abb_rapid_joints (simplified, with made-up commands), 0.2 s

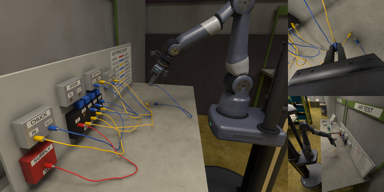R joints -11 15 104 -21 36 37, 507 41 179, 48 -12 -87, -22 -98 1, 13. Torso joints 505. Base. Camera 347 935 458, 20 -91 -37, -98 -22 0
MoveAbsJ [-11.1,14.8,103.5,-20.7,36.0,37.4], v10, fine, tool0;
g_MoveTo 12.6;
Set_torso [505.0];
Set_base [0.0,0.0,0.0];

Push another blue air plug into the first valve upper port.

MoveAbsJ [-19.8,16.1,100.7,-22.6,39.5,43.6], v400, fine, tool0;
g_MoveTo 0.0;
